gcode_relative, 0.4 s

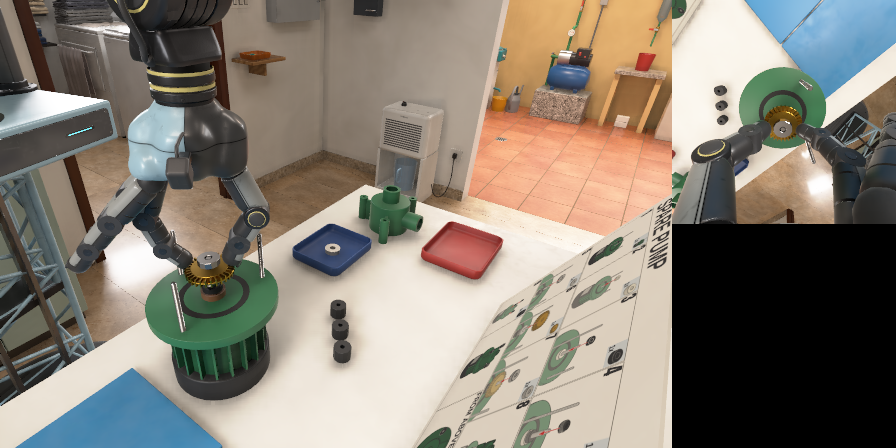R 620 -81 188, -1 0 -100, -88 -48 1, 33, tips 0 -30 176, 30 125 157, 0 27 178, -30 124 157. Base. Camera 896 -412 467, -29 81 -51, 94 35 3

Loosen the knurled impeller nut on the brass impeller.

G91 G1 X0.0 Y0.0 Z0.0 A0.0 B0.0 C0.0 S24.0
M100 (thumb) 0.0 6.1 0.1
M100 (middle) 0.0 -5.1 0.1
